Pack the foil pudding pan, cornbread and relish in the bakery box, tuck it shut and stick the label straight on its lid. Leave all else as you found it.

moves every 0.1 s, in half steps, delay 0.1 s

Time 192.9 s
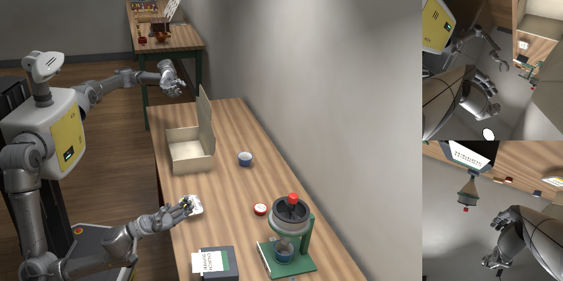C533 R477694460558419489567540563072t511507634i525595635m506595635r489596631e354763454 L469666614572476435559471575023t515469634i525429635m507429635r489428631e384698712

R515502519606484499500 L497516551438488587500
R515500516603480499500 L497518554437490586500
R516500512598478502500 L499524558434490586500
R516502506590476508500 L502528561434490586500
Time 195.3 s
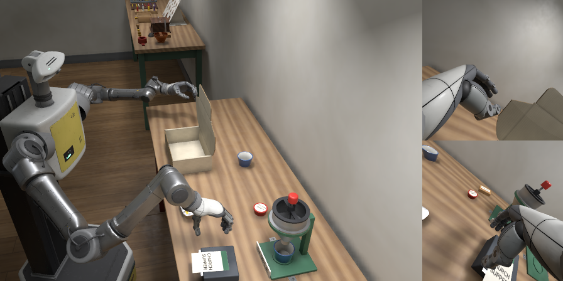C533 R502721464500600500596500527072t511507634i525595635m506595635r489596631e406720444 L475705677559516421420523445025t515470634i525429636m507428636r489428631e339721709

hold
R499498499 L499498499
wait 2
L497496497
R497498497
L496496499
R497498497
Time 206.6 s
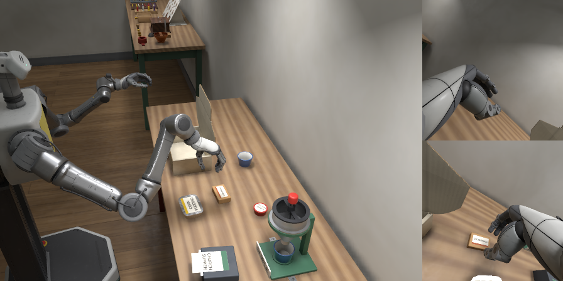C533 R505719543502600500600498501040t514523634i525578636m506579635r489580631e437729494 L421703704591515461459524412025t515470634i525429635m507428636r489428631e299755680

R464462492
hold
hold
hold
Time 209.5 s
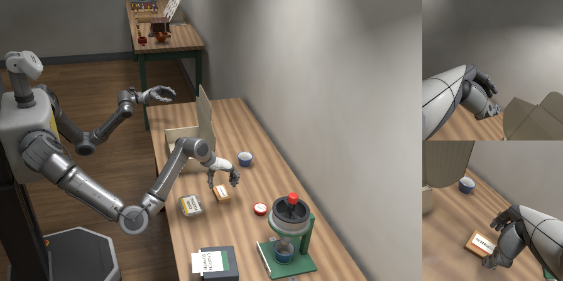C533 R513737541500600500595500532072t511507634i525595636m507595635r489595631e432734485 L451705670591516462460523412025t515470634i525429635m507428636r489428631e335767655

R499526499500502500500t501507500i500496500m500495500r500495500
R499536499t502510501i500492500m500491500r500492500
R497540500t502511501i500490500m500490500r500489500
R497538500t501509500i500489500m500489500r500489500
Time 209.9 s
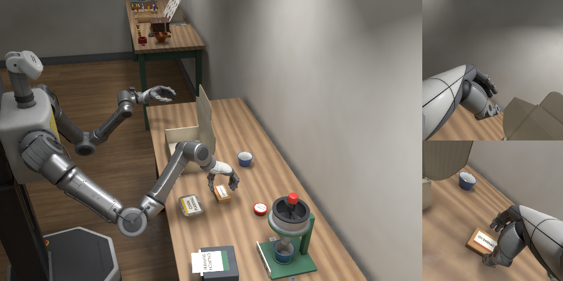C533 R513743541500600500595500531061t512513634i525591636m506590635r489591631e430737485 L451705670591516462460523412025t515470634i525429635m507428636r489428631e335767655

R497528500t500501500i500499500m500499500r500495500
R500518500t500506499i499498500m500499500r500499500
R499512499t501510498m500500499
Rt501512498i500495499m500498499
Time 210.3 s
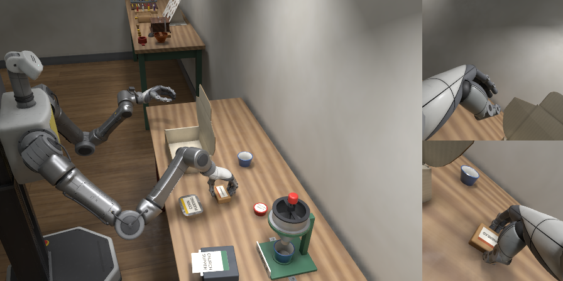C533 R513749541500600500595500531053t513516634i525585636m507585636r489584632e428740485 L451705670591516462460523412025t515470634i525429635m507428636r489428631e335767655

Rt501513498i500494499m500496499
Rt501512499i500493499
Rt501512499
Rt501512499
Rt501512499
Rt501512499
Rt501512499
Rt501512499
R497498500t501512498
R497490500t501512498
R497480500500502500500t501512498
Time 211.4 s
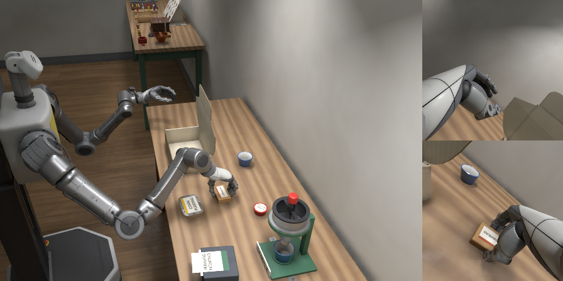C533 R513749541500600500595500531051t513518634i525585635m507585635r489585632e428740485 L451705670591516462460523412025t515470634i525429635m507428636r489428631e335767655

R495460503500504500500t501512499
R488444508500506500500t501512499
R474438520500508497500t501512499
R458440532499510499500t501512498
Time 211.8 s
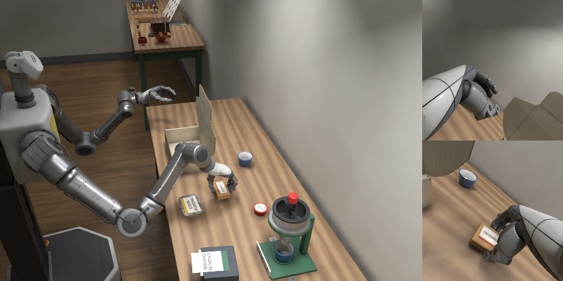C533 R512742541499600500596500529051t513518634i525585635m507585635r489585632e430737486 L451705670591516462460523412025t515470634i525429635m507428636r489428631e335767655

R442448547500510500500t501512498
R429456558500510500500t501512498
R422462559499510501500t501512498
R424462561499510501500t501512499
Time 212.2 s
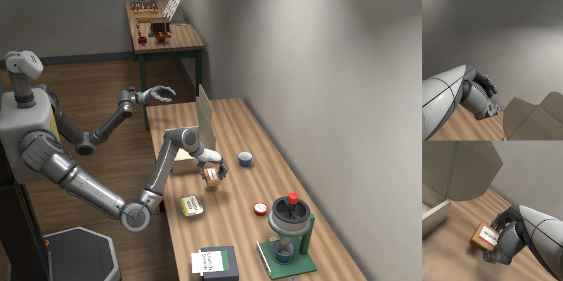C533 R501732550501600500598499521051t513518634i525585635m507585635r489585632e432737492 L451705670591516462460523412025t515470634i525429635m507428636r489428631e335767655

R430466566500510503500t501512499e515488549
R439470574501508501500t501512499e536450511
R453478582499508501500t501512498e548426500
R469484585499510501500t501512498r500498499e548422519
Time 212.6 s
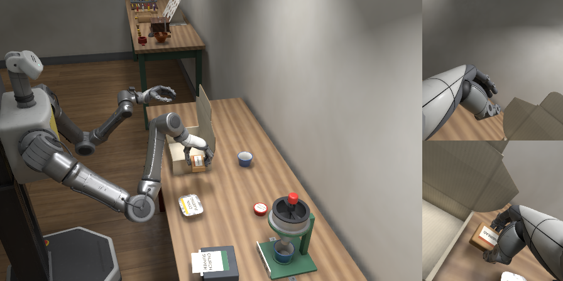C533 R486725565501600501599499514051t513518634i525585635m507585635r489585632e436733500 L451705670591516462460523411025t515470634i525429635m507428636r489428631e335767655

R480488595501510501500e538434548
R486492600501510501500e529446564
R489492593501510501500e521456570
R490492580501508501500e513466566
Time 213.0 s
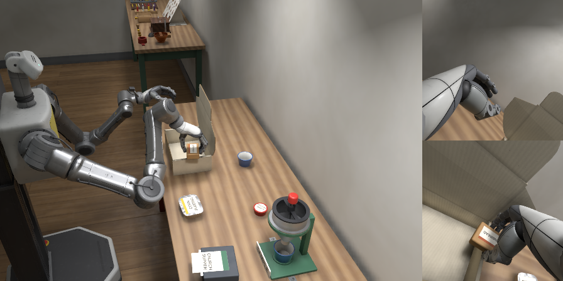C533 R481723584500600500600500507051t513518634i525585635m507585635r489585631e444719508 L451705670591516462460523411025t515470634i525429635m507428636r489428631e335767655

R492494557e506480551
R495496533501502499500e503488530
R498496514
hold
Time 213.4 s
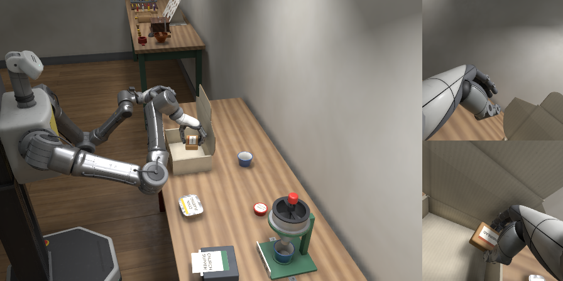C533 R480722597500600499600500502051t513518634i525585635m507585635r489585631e446714519 L451705670591516462460523411025t515470634i525429635m507428636r489428631e335767655

hold
hold
R499506499e500500494
R499516499e502496486
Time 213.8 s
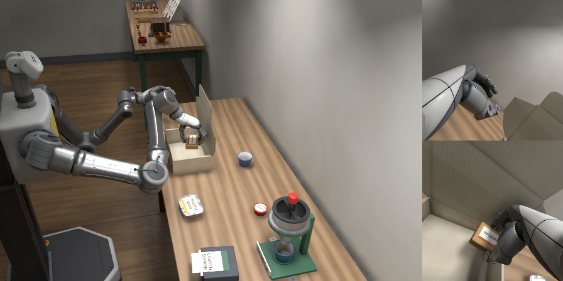C533 R480722598500600500600500502051t513518634i525585635m507585635r489585631e446713519 L451705670591516462460523412025t515470634i525429635m507428636r489428631e335767655

R497532497e503496479
R497548497e503498473
R499562499e500504473
R500568497e495516479
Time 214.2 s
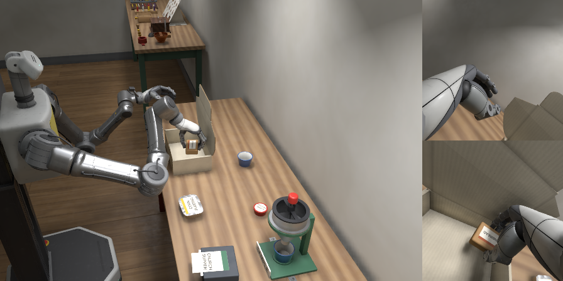C533 R480731598500600500600500502051t513518634i525585635m507585635r489585631e447713515 L451705670591516462460523412025t515470634i525429635m507428636r489428631e335767655

R499566499e491526486
R499558499
R499544499
R499528499t501509499i500495500m500497500r500499500 L499496499
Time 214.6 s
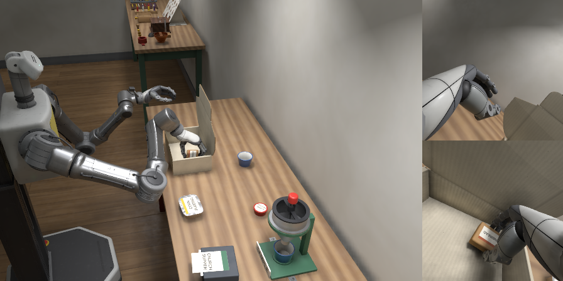C533 R480744598500600500600500502051t513518634i525585635m507585635r489585631e445717512 L451705670591516462460523412025t515470634i525429635m507428636r489428631e335767655

R496516499t500503500i500498500m500499500
R496508499t500499500i500501500m500501500r500501500
hold
Ri500501500m500501500r500501500
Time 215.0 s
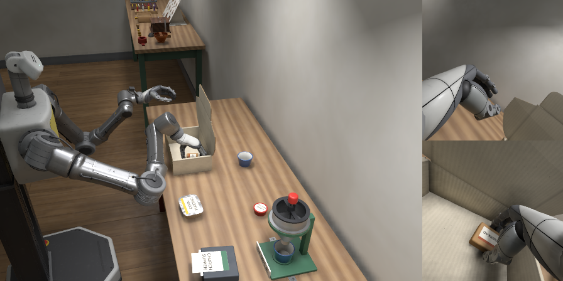C533 R480748598500600500600500502053t513516634i525586636m507586635r489585631e444720511 L451705670591516462460523412025t515470634i525429635m507428636r489428631e335767655

Rt500499500i500501500m500501500r500501500
Rt500497500i500503500m500503500r500503500
Rt499495500i500504500m500505500r500505500
Rm500503500r500504500
R499496499t500498500
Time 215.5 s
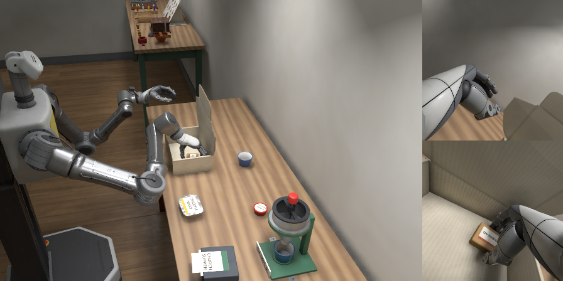C533 R480748598500600500600500502061t512513634i525589636m507590635r489589631e444720511 L451705670591516462460523412025t515470634i525429635m507428636r489428631e335767655

R499488499
R499474499
R499452499
R499434499
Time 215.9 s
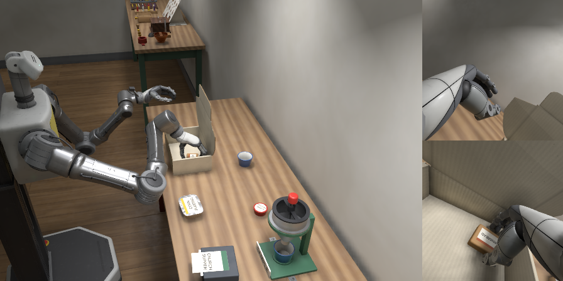C533 R480744598500600500600500502062t512512634i525590636m507590635r489590631e444719511 L451705670591516462460523412025t515470634i525429635m507428636r489428631e335767655

R496424496e519450506
R492422490t500498500i500502500m500502500r500502500e525428493
R482438475t499496500i500504500m500504500r500505500e524426470
R471462458m500504500e518432447
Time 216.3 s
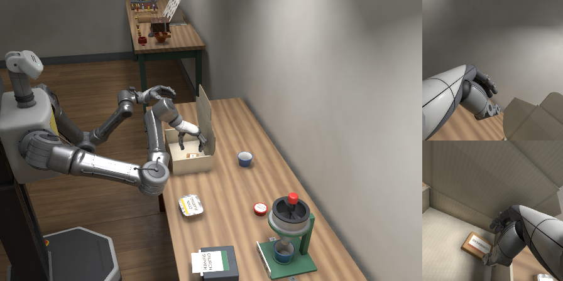C533 R479729596500600500600500502064t512511634i525591636m507591635r489592631e448709512 L451705670591516462460523412025t515470634i525429635m507428636r489428631e335767655

R469480432e511432419
R476490414e503426398
R496498405500498503500e493434394
R522502410e483462402
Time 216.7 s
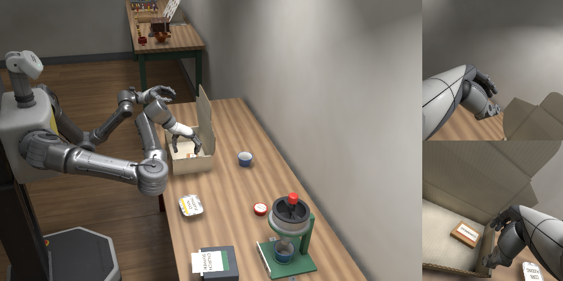C533 R474725582501600500600499503070t512508634i525594636m507594635r489595631e451694496 L451705670591516462459523412025t515470634i525429635m507428636r489428631e335767655

R551508417e478486416
R570512425500498500500e478496432
R577516429e477504439
R578516431500498500500e479510452
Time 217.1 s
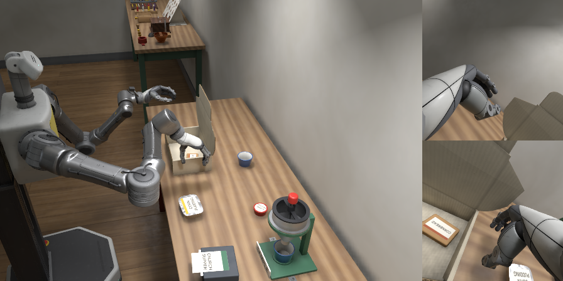C533 R486728565500600500600500504070t512508634i525594636m507594635r489595631e447688477 L451705670591516462459523412025t515470634i525429635m507428636r489428631e335767655

R580518429
R580518429
R581514430500498497500
R583512435
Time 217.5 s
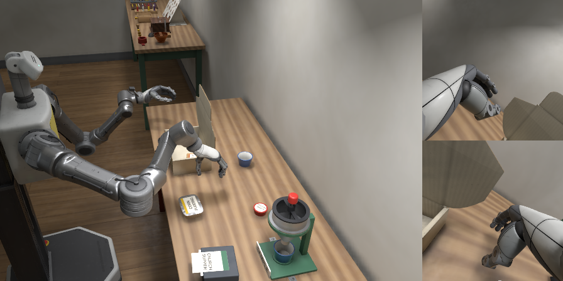C533 R503732550499600500600501505070t512508634i525594636m507594635r489595631e442689467 L451705670591516462460523412025t515470634i525429635m507428636r489428631e335767655

R584510436500498497500
R586510440
R586506440501498499500e505496507
R587504441501498499500
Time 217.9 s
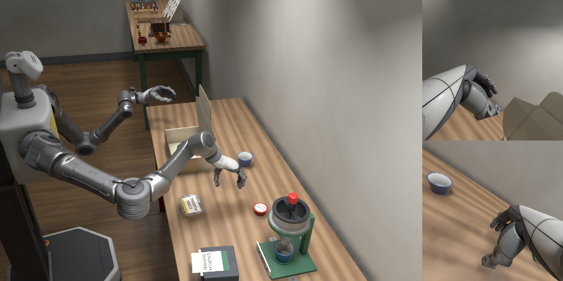C533 R522734536499600500600501507070t512508634i525594636m507594635r489595631e440689464 L451705670591516462460523412025t515470634i525429635m507428636r489428631e335767655

R589504440500498497500
R586506443500498497500
R581504446500498497500
R571504454500498497500
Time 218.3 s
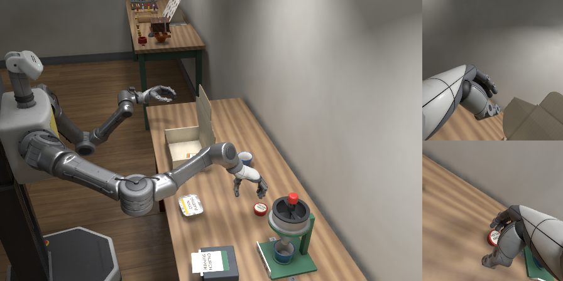C533 R541736523499600501600501509070t512508634i525594636m507594635r489595631e442689467 L451705670591516462460523412025t515470634i525429635m507428636r489428631e335767655

R552502466
R530500481
R512498492
hold
